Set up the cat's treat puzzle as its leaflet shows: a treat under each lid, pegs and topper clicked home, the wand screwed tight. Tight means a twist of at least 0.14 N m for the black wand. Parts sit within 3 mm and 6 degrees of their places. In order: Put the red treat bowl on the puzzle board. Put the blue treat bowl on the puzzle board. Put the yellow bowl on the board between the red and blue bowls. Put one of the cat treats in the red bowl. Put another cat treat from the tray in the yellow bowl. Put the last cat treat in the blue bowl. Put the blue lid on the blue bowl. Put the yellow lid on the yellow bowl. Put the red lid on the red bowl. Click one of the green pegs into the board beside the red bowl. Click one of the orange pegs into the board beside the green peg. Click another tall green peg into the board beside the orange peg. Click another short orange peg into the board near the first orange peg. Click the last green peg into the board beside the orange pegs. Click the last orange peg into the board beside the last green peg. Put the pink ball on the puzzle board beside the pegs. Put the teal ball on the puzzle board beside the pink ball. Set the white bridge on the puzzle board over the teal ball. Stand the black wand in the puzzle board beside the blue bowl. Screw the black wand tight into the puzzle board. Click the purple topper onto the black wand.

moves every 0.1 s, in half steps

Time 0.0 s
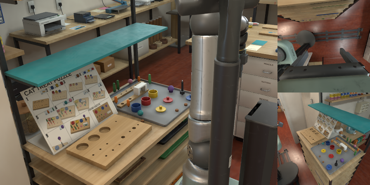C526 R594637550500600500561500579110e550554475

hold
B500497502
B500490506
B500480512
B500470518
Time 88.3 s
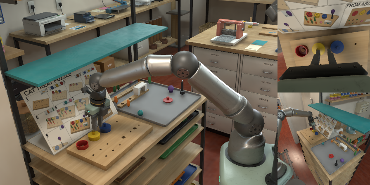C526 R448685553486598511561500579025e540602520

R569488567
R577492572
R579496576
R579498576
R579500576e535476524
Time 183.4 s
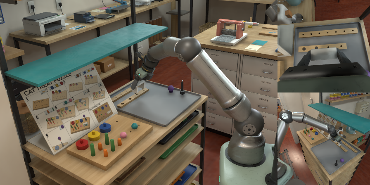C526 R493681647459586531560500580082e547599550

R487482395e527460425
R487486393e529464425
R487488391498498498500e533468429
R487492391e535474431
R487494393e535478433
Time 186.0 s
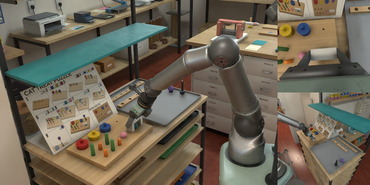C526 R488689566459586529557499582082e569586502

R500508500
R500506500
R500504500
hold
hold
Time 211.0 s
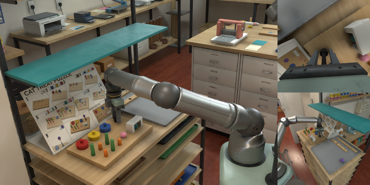C526 R467695582500600500556500417036e523627511

R500500500500396500500e512476511
R500500500500396500500
R500500500500398500500
R500498502500398500500e513478515
R500500500500398500500
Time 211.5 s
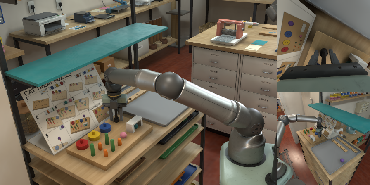C526 R468695582500600500600500501036e526620515

R500500498500398500500
R502500500500398500500e513478517
R500500500500396500500
R498500500500396500500
R500498500500398500500e513480519
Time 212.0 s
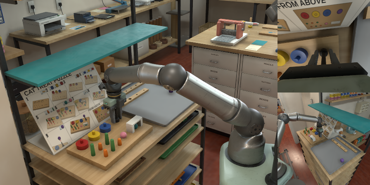C526 R467695582500600500554500584036e530614521

R500500500502398500500
R500500500502396500500
R502500502500398500500e513484523
R500500500500398500500
R500500498500396500500
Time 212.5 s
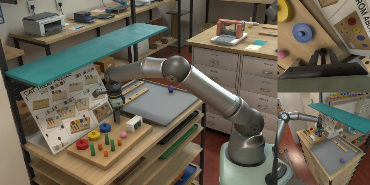C526 R467696582500600500460500592036e534609526

R500498500500398500500
R500500500500398500500e511488521
R500500500502398500500
R500500500502398500500
R500500500500396500500
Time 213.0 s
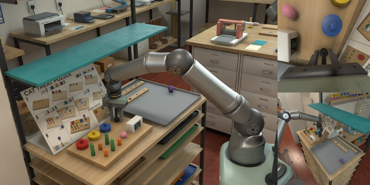C526 R468695582500600501402500517036e537605533

R500500500500396500500e511492525
R500500500500398500500
R500500500500398500500
R500498502500422500500
R500500500500464500500
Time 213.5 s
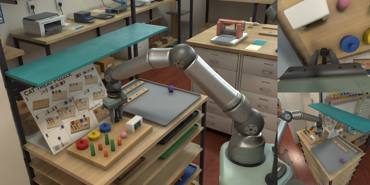C526 R468695582500600500426500432036e541603540

hold
hold
R500500500500500500500
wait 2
R500500500500500500464
hold
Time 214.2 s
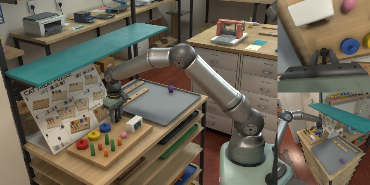C526 R467695582500600500429500429029e541603541

hold
hold
R500500500500524500500
R500500500500566500500e489506477
R500500500500594500500
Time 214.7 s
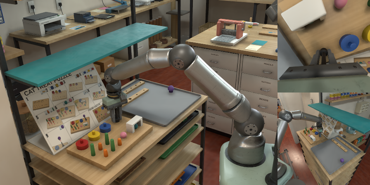C526 R467695582500600500415500448026e540603538

R500500500500602500500
R500500500500604500500
R500500500500604500500e487512471
R500500500500602500500
R500500500500602500500
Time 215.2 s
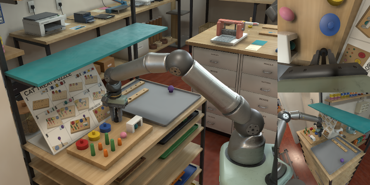C526 R468695582500600500409500542026e536606531

R500500500500602500500e485514473
R498500500500604500500
R498500500500604502500
R498500500500602502500e487516475
R498500500500602500500
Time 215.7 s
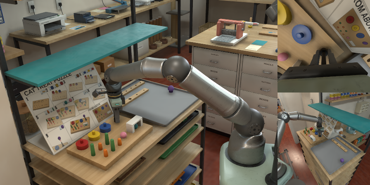C526 R468695582500600500485500599026e533610525

R498498500500602500500
R498498500500604502500e485520475
R498498502500604502500
R500498502500602500500
R500498502500602500500e485522479
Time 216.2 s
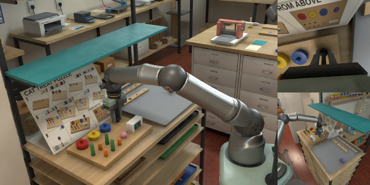C526 R468696582500600500574500567026e529615519

R500498502500604502500
R500498502500604502500
R500498502500602500500e487526481
R500498502500604500500
R500498502502604500500
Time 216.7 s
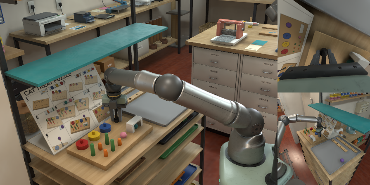C526 R467696582500600500597500475026e525622513

R500498502502602500500e489526483
R500498502500602500500
R502498502500604500500
R502498502500604500500e489526485
R502498500500602500500
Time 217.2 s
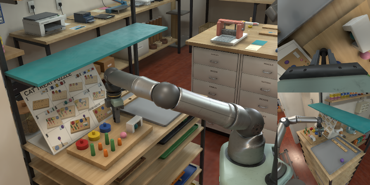C526 R467696582500600500542500409026e522629510

R502498500500602500500
R502498500500604500500e490526490
R502498500500604500500
R500498500500604500500
R500498500500580500500e494518496
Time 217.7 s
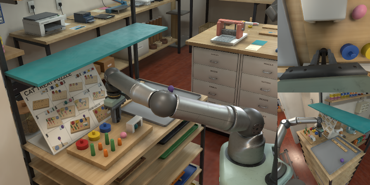C526 R467696582500600500439500421026e519635507

R500498500500536500500
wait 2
R500498500500500500500
hold
R500498500500500500514
R500498500500500500510
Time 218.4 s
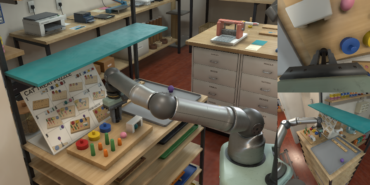C526 R467696582500600500427500432031e519637507

hold
hold
R500500500500476500500
R500500500500434500500
R500500500500408500500e506482504
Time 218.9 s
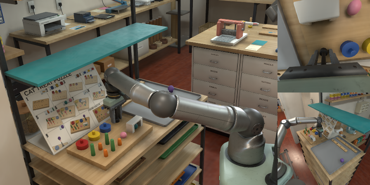C526 R467695582500600500445500417036e520635508

R500500500500400500500
R500500500500396500500
R502500500500396500500e510478508
R500500500502396500500
R500500500502398500500
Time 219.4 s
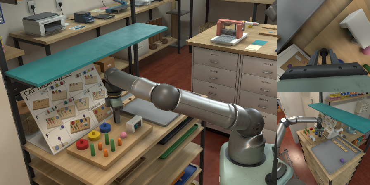C526 R467696582500600500539500408036e522628510

R500498500500398500500e510478510
R500500500500398498500
R500500500500396498500
R500498500500396500500e513474515
R500500500500398500500
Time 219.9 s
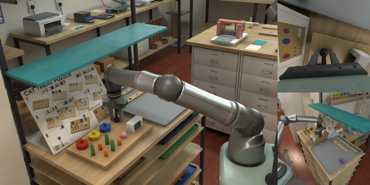C526 R467695582500600500598500482036e525622514

R500500498500398500500
R500498502500398500500e513478517
R500500500500398500500
R500502498500396500500
R502498500500396500500e513478519
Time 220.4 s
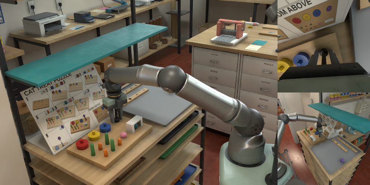C526 R467695582499600500570500572036e529615519

R500500500500398500500
R498500500502398500500
R500498502502396500500e513482521
R500500500500396500500
R500500500500398498500
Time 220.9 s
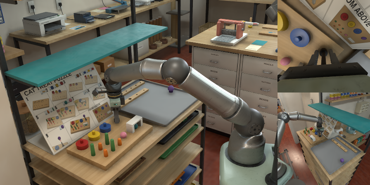C526 R467695582500600500488500599036e533610525

R502498500502398500500
R500500500500398500500e513486521
R500500500500398500500
R498500500500398500500
R502498500500396500500e513490523
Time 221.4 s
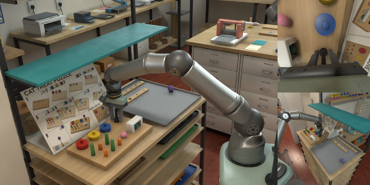C526 R467695582500600500407500536036e537606532

R500500500500396500500
R500500498500398500500
R500500502500398500500
R500502500500398500500
R500500500500422500500
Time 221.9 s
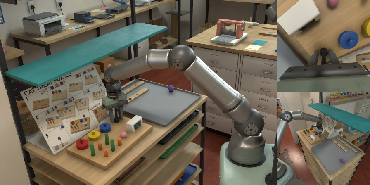C526 R467696582500600500418500442036e540603539

R500498500500462500500
hold
hold
hold
R500502500500500500464
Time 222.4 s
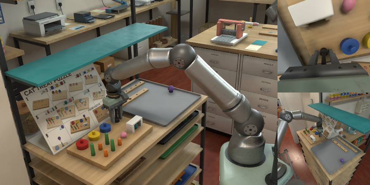C526 R467695582500600500429500429036e541603541

hold
R500500500
hold
R500500500500526500500
R500500500500570500500
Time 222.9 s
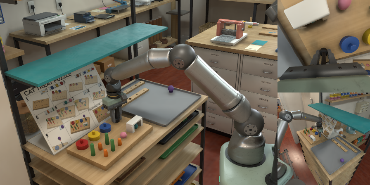C526 R467695582500600500419500441026e540603540

R500500500500598500500
R500500500500606500500e487506469
R500500500500608500500
R500500500500608500500
R500500500500610500500
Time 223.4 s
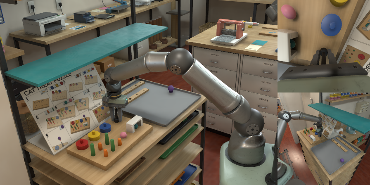C526 R468695582500600500408500538026e537605534

R500500500500610500500e485514469
R498500500500608500500
R498500500500608500500
R498500500500608500500e485518473
R498500500500608500500
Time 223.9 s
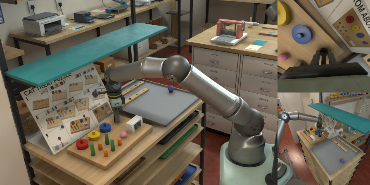C526 R468695582500600500486500599026e533609526

R498500500500610500500
R498498500500608500500e485520473
R498498502500608502500
R498498502500608502500
R500498502500608500500e485524475
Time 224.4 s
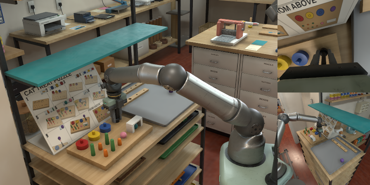C526 R468696582500600500579500562026e529614519

R500498502500608500500
R500498502500610500500
R500498502500610500500e487526479
R500498502500608500500
R500498502500608500500
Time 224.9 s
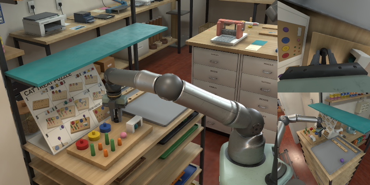C526 R467696582500600500593500463026e525621514

R500498502502610500500e487528481
R500498502502610500500
R502498502500608500500e487528485
R502498502500608500500
R502498502500610500500
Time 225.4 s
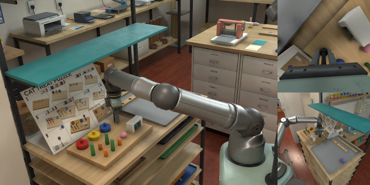C526 R467696582500600500515500401026e522629510

R502498500500608500500e491528488
R502498500500602500500
R502498500500592500500
R502498500500576500500
R500498500500560500500e494516496
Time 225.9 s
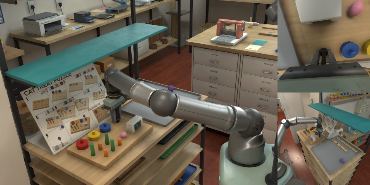C526 R467696582500600500436500423026e520634508

R500498500500540500500
R500498500500518500500
R502498500500506500500
hold
hold
R500498500500502500515
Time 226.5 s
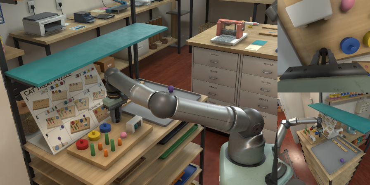C526 R467696582500600500427500432026e519636507

R500498500500502500511
hold
hold
R500490498
R500472500
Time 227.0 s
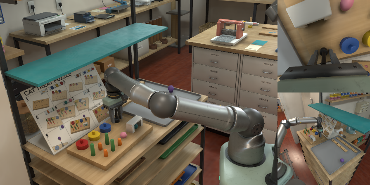C526 R467694582500600500427500432037e519635507

R508466496500498500500
R520474493500496502500
R528484491498490504500
R534490498498480508500e515476485
R538494512498476510500e514474495
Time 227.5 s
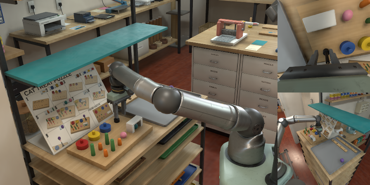C526 R473688581496600499433497426037e523629504

R541494524498476510500e514470509
R546496540498476510500e511470523
R550496550498474510500e509472532
R551498558500474510500e506472542
R553498566499476512500e508472552
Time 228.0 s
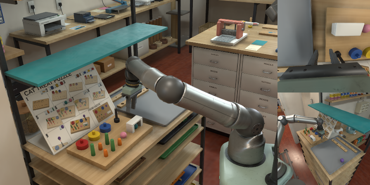C526 R486687592487599495453489412037e526621511

R557498573499476512500e507474562
R561500579500476510500e509478570
R560500581502476510500e511480577
R560500585501474512500e512484583
R562498585501476512500e514488587
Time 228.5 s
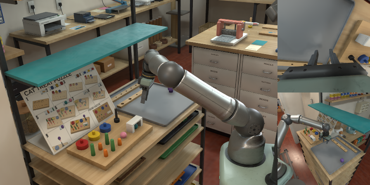C526 R502687614477597491477485404037e529615531

R564500587503476512500e518492589
R562500585503476514500e522496591
R562500585503476514500e524500593
R562502585503476512515e528506593
R560502583503476512500e532510592
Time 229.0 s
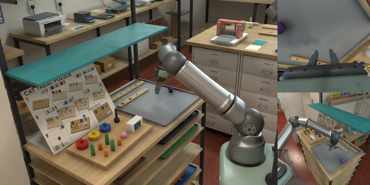C526 R520687638468594487501487401048e535615557

R559502579505478514500e536512588
R557502573505478514500e538514582
R553504566505478514500e539518578
R547506562505478514500
R542508554507478514500
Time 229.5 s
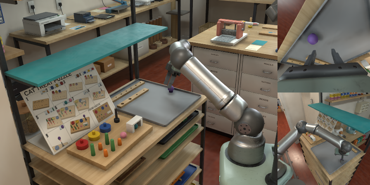C526 R535688657459590483524493403052e545619579

R538510544507478514500
R531512533505482512500
R525512525504488508500
R515508515
hold
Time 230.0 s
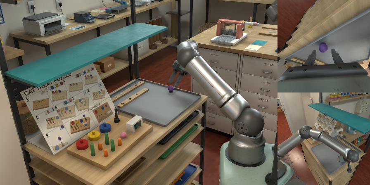C526 R543691666454586481538500408052e553623590

hold
R500500500
hold
R494508500
R484524497
R480532495
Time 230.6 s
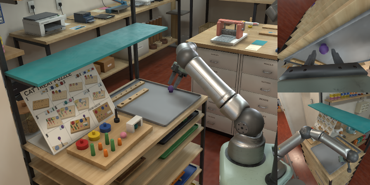C526 R540695666454586481538500408052e552624590

R484528493
R490518496502500500500
R492512498e490508498
R496506498
hold
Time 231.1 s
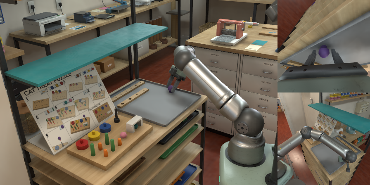C526 R538698665454587481538500408052e550626589

R500500500
R500500500500500500460
R500500500500500500460
R500500500500500500460
R500500500500500500490
R500498500500500500490
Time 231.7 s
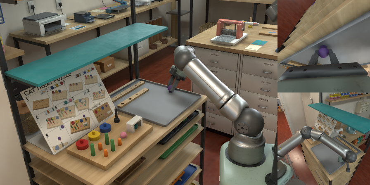C526 R538698665454587481538501408035e550626589

R500488500500500500490
R498478498
R487474481
R470474465
R454474448e472472449
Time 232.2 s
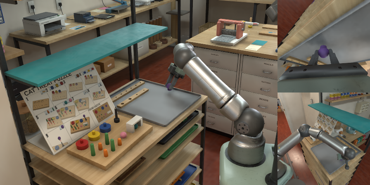C526 R535693661453587482538501407035e549621585

R447474436e469468437
R439474427e471464427
R435474421e475464423
R432474419e480464421
R432476419e485468421
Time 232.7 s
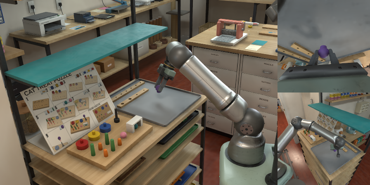C526 R518686640453587482538501408035e541612564

R431478421e489472423
R432478419e491474426
R430478419e495476426
R430480419e499480430
R432480419e501484432
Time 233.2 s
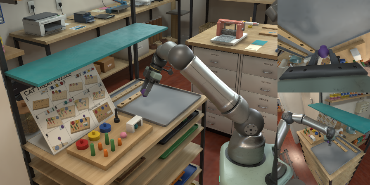C526 R499680618454587482538501408035e539605543

R430478419e501486434
R429480421e501490438
R429482421e503492442
R431482423e502496448
R435482427e502498452
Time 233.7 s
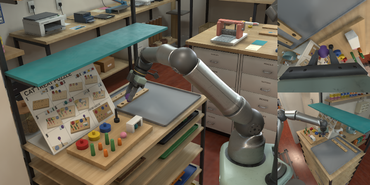C526 R480675596454587481538500408035e540602526

R441486435e502502460
R449488442e500504466
R458492454
R470494465
R485498481
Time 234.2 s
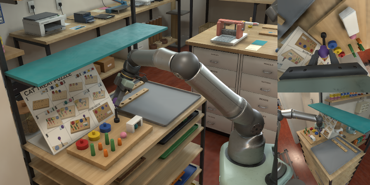C526 R467672582454587482538501408035e540603517

hold
R500500500
hold
R500500500
R498502502502500500500
R498506504506500502500
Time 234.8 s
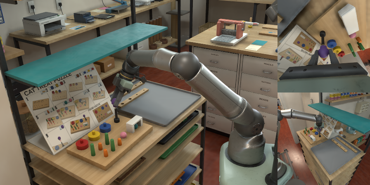C526 R466672581454587482538501408035e540603516

R498508502
R500508500
R500510500
R500512500
R500516500
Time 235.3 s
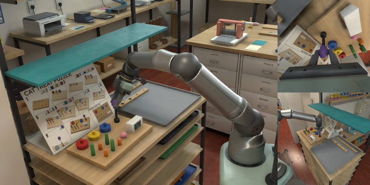C526 R466674581453587484538503408035e540603516

R500514500
R500512500
R500512502
hold
hold
R500506500
